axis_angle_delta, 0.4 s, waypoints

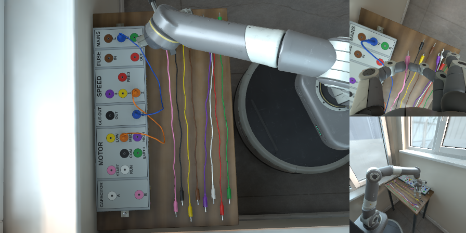R 493 -361 108, -3 -25 -97, -100 9 0, 4, tips 0 -16 159, 30 95 176, 0 11 160, -30 96 176. Base. Camera 614 12 1373, -4 -11 -99, -90 43 -1

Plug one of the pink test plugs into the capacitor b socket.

position: 2.4 0.3 4.1; rotation: 0.93 -0.33 -0.18 27.8; gripper: 0.0; thumb: 0.0 1.4 -0.9; index: 0.0 0.8 -0.3; middle: 0.0 -1.9 -1.2; ring: 0.0 0.7 -0.3
base: 0.0 0.0 0.0
